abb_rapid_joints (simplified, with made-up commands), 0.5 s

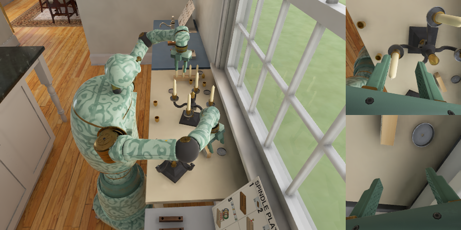R joints 115 19 -110 91 -120 90 -81, 571 -91 127, 27 -10 -96, 78 60 16, 71. L joints 147 64 -106 108 -114 138 -125, 408 332 335, 0 -1 -100, 88 -48 1, 42. Torso joints 270. Base. Camera 308 -816 1023, 4 74 -68, 100 -5 0
T_ROB_R: MoveAbsJ [114.5,19.2,-109.6,90.9,-120.3,89.8,-80.8], v10, fine, tool0;
T_ROB_R: g_MoveTo 70.8;
T_ROB_L: MoveAbsJ [146.9,63.9,-106.2,108.3,-114.1,137.6,-125.0], v10, fine, tool0;
T_ROB_L: g_MoveTo 41.6;
Set_torso [270.2];
Set_base [0.0,0.0,0.0];

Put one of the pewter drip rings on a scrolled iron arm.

T_ROB_R: MoveAbsJ [110.0,6.1,-114.4,75.4,-118.7,82.6,-110.0], v200, fine, tool0;
T_ROB_L: MoveAbsJ [148.0,64.4,-107.9,107.3,-115.7,138.7,-127.7], v30, fine, tool0;
Set_base [0.1,-0.2,0.0];
